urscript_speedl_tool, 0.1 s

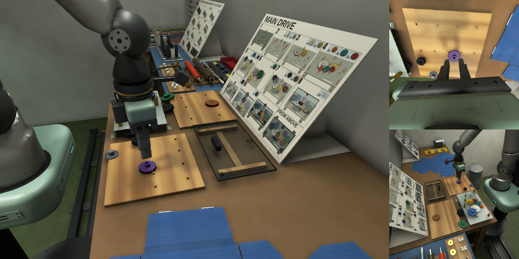R -110 297 409, 0 100 0, 36 0 -93, 22. Base. Camera 362, -1 53 85, 100 2 0

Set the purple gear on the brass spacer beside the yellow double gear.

speedl(in_tool([0.006, 0.008, 0.060, 0.00, 0.00, 0.00]), a=5)
rq_move(204)
set_base([0.000, 0.000, 0.00])
